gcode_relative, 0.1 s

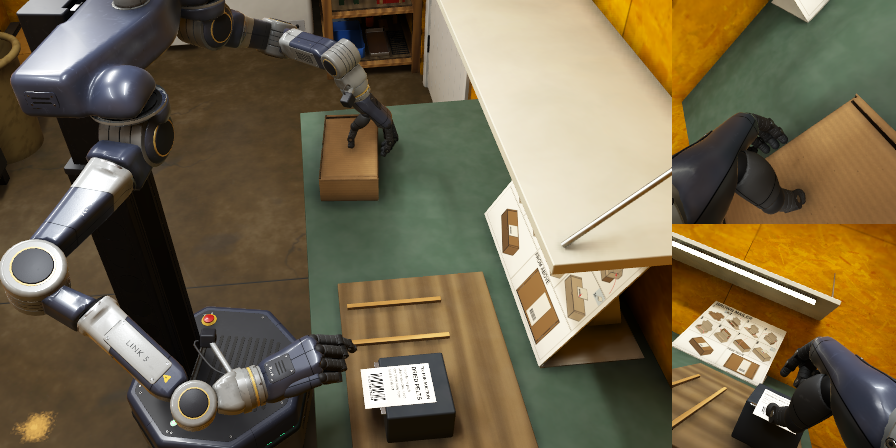R 450 -474 992, 61 49 -63, 64 17 75, 25, tips 15 19 124, 16 73 126, 6 44 75, -10 40 66, -21 39 60. L 431 218 905, -26 -2 -97, -96 -8 26, 65, tips 15 -7 124, 21 -87 125, 4 -87 125, -13 -87 121, -27 -90 109. Base. Camera 574 -1123 1870, -13 73 -67, 99 13 -5

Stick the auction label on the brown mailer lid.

T1 G91 G1 X3.0 Y-2.0 Z-21.7 A0.0 B-0.2 C-0.2 S19.7
T1 M100 (thumb) 0.1 1.3 0.0
T2 G91 G1 X0.0 Y0.0 Z0.0 A0.0 B0.0 C0.0 S50.4
